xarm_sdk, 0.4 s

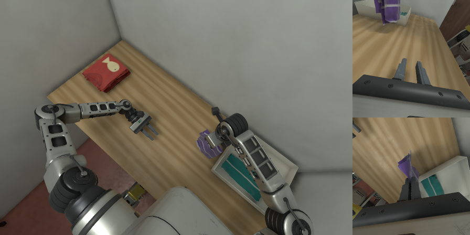R 462 -10 1007, -1 -1 -100, 94 -33 -1, 3. L 340 229 837, 0 -91 -42, -100 0 0, 25. Base. Camera 224 61 1653, 31 16 -94, 63 -77 8
right.set_servo_cartesian([462.4, -10.2, 1007.1, -179.7, 0.4, 70.8])
right.set_gripper_position(27)
left.set_servo_cartesian([339.8, 228.7, 836.9, -179.5, -65.4, -90.6])
left.set_gripper_position(195)
base.move(0.0, 0.0, 0.0)

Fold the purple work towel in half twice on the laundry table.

right.set_servo_cartesian([470.2, -13.5, 1026.7, -179.6, 0.4, 77.4])
right.set_gripper_position(32)
